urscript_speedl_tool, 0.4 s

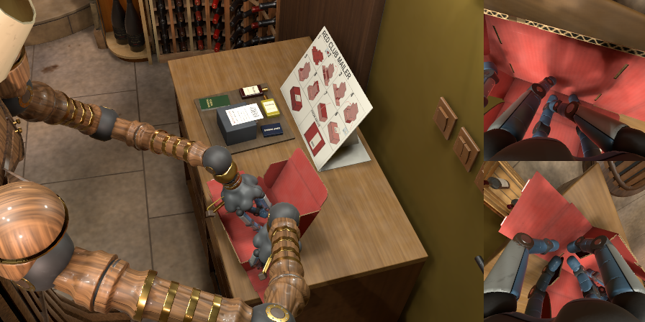R 84 1486 861, -5 99 14, -36 -15 92, 29, tips 0 -28 175, 21 -1 173, 0 21 173, -22 -1 173. L 45 1500 1023, 42 90 -7, -89 43 18, 0, tips 0 -28 160, 32 -5 189, -1 -36 190, -31 -4 190. Base. Camera 2329, 0 77 64, 100 0 0

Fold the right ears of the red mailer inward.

speedl(in_tool([0.001, 0.064, 0.013, -0.45, 0.00, 0.00]), a=5) # right
rq_move(190) # right
set_thumb([0.000, -0.023, 0.010]) # right
set_index([0.063, 0.000, 0.024]) # right
set_middle([0.000, 0.043, 0.017]) # right
set_ring([-0.061, 0.000, 0.024]) # right
speedl(in_tool([0.000, 0.000, 0.000, 0.00, 0.00, 0.00]), a=5) # left
rq_move(255) # left
set_thumb([0.000, 0.000, 0.000]) # left
set_index([0.000, 0.000, 0.000]) # left
set_middle([0.000, 0.000, 0.000]) # left
set_ring([0.008, 0.000, -0.002]) # left
set_base([0.000, 0.000, 0.000])
